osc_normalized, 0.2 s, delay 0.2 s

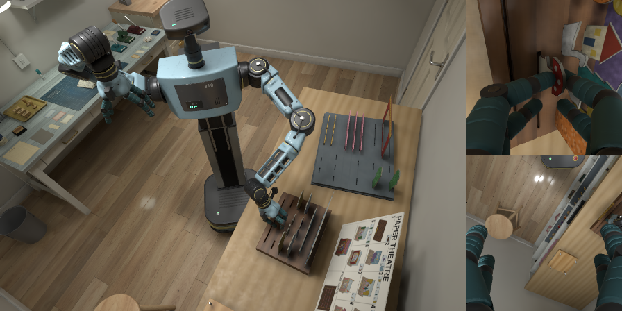R 367 -186 630, 0 0 -100, 0 100 0, 112, tips 19 -66 131, 19 66 131, -19 66 131, -19 -66 131. L 539 232 75, 24 35 -90, 49 76 43, 0, tips 19 18 132, 19 3 125, -19 -10 131, -19 22 131. Base. Camera 998 146 1162, -61 -5 -79, 8 99 -13

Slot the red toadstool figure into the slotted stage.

[0.000, 0.000, 0.000, 0.000, 0.000, 0.000, -1.00, 0.000, 0.000, 0.000, 0.000, 0.000, 0.000, 0.000, 0.000, 0.000, 0.000, 0.000, 0.000, 0.003, 0.000, -0.006, 0.000, 0.000, 0.000, 1.00, 0.000, 0.000, 0.000, 0.000, 0.000, 0.000, 0.000, 0.000, 0.000, 0.000, 0.000, 0.000, 0.000, 0.000, 0.000]
